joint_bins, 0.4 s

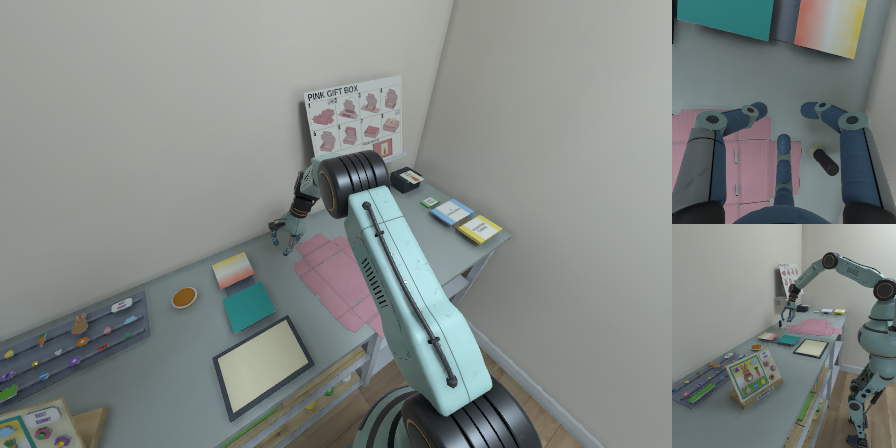R joints 11 53 71 32 54 -11, 630 -18 107, 10 40 -91, 94 -33 -5, 44, tips 0 -30 146, 26 15 146, -26 15 146. Torso joints 312. Base. Camera 38 164 769, 60 -41 -68, -56 -83 0

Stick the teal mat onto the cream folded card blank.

132 122 163 177 143 218 78 128 128 128 128 128 128 128 128 128 128 128 128 128
